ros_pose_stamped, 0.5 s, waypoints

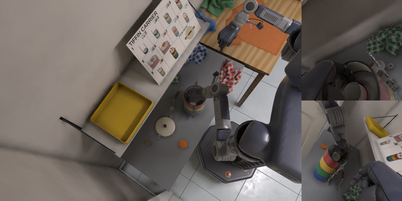R 375 -282 372, 3 13 -99, 25 96 14, 24, tips 15 20 124, 15 74 125, 6 44 74, -10 40 66, -22 39 60. L 392 -8 198, 0 0 -100, -94 -34 0, 57, tips 15 -11 124, 24 -82 125, 6 -83 125, -10 -41 63, -22 -40 58. Base. Camera 207 446 1484, 29 -21 -93, -82 -55 -13
right_pose: {position: {x: 0.3752, y: -0.2816, z: 0.3723}, orientation: {x: 0.129, y: 0.989, z: 0.069, w: 0.008}}
right_gripper: {position: 0.0245}
right_thumb: {thumb_x: 0.0151, thumb_y: 0.0195, thumb_z: 0.1241}
right_index: {index_x: 0.0153, index_y: 0.0742, index_z: 0.1249}
right_middle: {middle_x: 0.0061, middle_y: 0.0437, middle_z: 0.0743}
right_ring: {ring_x: -0.0102, ring_y: 0.0399, ring_z: 0.0658}
right_little: {little_x: -0.0217, little_y: 0.0386, little_z: 0.0598}
left_pose: {position: {x: 0.3921, y: -0.0079, z: 0.1984}, orientation: {x: -0.819, y: 0.574, z: -0.002, w: 0.001}}
left_gripper: {position: 0.0569}
left_thumb: {thumb_x: 0.0154, thumb_y: -0.0108, thumb_z: 0.1243}
left_index: {index_x: 0.0240, index_y: -0.0821, index_z: 0.1254}
left_middle: {middle_x: 0.0064, middle_y: -0.0834, middle_z: 0.1253}
left_ring: {ring_x: -0.0104, ring_y: -0.0411, ring_z: 0.0630}
left_little: {little_x: -0.0219, little_y: -0.0396, little_z: 0.0583}
base: {forward: 0.0000, left: 0.0000, turn_left: 0.000}

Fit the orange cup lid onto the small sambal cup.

right_pose: {position: {x: 0.3753, y: -0.2816, z: 0.3723}, orientation: {x: 0.129, y: 0.989, z: 0.069, w: 0.008}}
right_gripper: {position: 0.0247}
right_thumb: {thumb_x: 0.0153, thumb_y: 0.0201, thumb_z: 0.1242}
right_index: {index_x: 0.0152, index_y: 0.0734, index_z: 0.1249}
right_middle: {middle_x: 0.0061, middle_y: 0.0438, middle_z: 0.0742}
right_ring: {ring_x: -0.0103, ring_y: 0.0398, ring_z: 0.0657}
right_little: {little_x: -0.0214, little_y: 0.0386, little_z: 0.0599}
left_pose: {position: {x: 0.3912, y: -0.0020, z: 0.2691}, orientation: {x: -0.816, y: 0.577, z: -0.002, w: 0.000}}
left_gripper: {position: 0.0575}
left_thumb: {thumb_x: 0.0154, thumb_y: -0.0099, thumb_z: 0.1243}
left_index: {index_x: 0.0239, index_y: -0.0831, index_z: 0.1254}
left_middle: {middle_x: 0.0064, middle_y: -0.0833, middle_z: 0.1253}
left_ring: {ring_x: -0.0103, ring_y: -0.0400, ring_z: 0.0655}
left_little: {little_x: -0.0215, little_y: -0.0396, little_z: 0.0585}
